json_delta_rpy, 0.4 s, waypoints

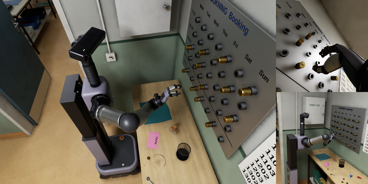R 537 -131 1254, 100 0 0, 0 0 100, 40, tips 13 13 104, 20 66 105, 5 66 105, -8 34 56. Base. Camera 279 -757 1994, 2 66 -75, 99 -12 -7

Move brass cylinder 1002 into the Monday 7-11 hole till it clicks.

{"arm": {"position": {"x": 125.2, "y": 7.1, "z": -4.7}, "rotation": {"roll": 0.0, "pitch": 0.0, "yaw": -0.5}, "thumb": {"thumb_x": 0.1, "thumb_y": -0.3, "thumb_z": 0.0}, "index": {"index_x": 0.0, "index_y": 0.2, "index_z": 0.2}, "middle": {"middle_x": 0.0, "middle_y": 0.2, "middle_z": 0.0}, "ring": {"ring_x": 0.3, "ring_y": -0.5, "ring_z": -0.3}}, "base": {"forward": -0.1, "left": -0.1, "turn_left": 0.0}}
